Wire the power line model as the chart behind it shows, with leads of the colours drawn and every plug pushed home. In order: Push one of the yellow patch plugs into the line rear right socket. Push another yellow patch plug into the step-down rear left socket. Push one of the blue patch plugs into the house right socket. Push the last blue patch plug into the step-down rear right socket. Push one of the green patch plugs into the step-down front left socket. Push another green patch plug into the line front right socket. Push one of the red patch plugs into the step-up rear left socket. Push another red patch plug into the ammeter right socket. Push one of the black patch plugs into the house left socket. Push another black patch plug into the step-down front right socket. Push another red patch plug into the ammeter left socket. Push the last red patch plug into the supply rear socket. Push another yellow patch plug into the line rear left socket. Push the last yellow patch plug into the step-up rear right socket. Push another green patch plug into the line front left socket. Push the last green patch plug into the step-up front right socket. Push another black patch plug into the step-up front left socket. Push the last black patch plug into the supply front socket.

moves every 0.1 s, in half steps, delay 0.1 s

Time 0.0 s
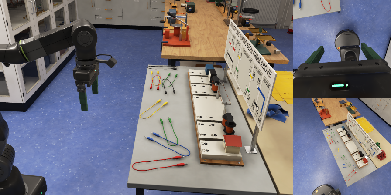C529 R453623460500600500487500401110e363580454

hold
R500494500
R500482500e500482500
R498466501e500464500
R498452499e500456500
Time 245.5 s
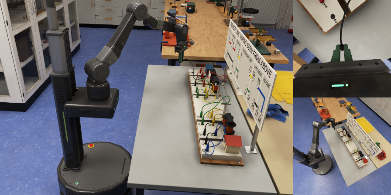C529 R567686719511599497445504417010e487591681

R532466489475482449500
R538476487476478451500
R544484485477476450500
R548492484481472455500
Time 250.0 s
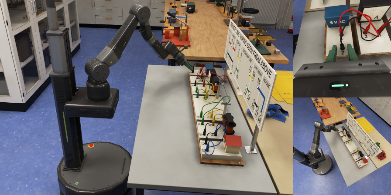C529 R584694713575566494492500400030e488591679

R424406503500500500540
R412406504500500500540
R412410504500500500540
R420420504498500501540
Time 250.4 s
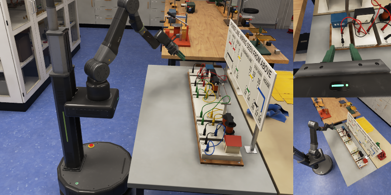C529 R569677714575566495493500400053e474580675

R438440503498500501540
R457458502501502502540
R477478498
R491490498500500500500
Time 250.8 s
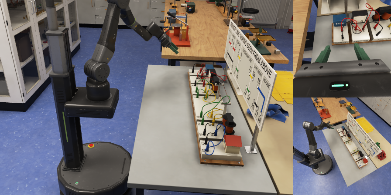C529 R557665715574567495492500400078e461572670

R499498498
hold
hold
hold
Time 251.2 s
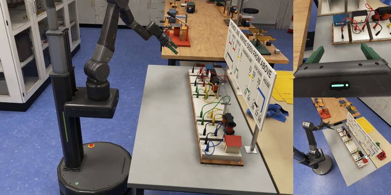C529 R557665715574567495493500400110e460572669

hold
hold
hold
hold
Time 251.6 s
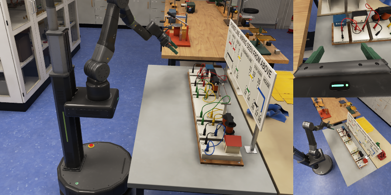C529 R557665715574567495493500400110e460572669

hold
hold
hold
hold
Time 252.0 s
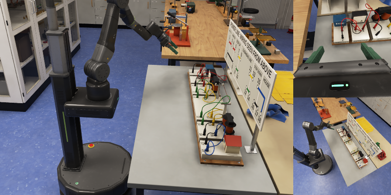C529 R557665715574567495493500400110e460572669

done
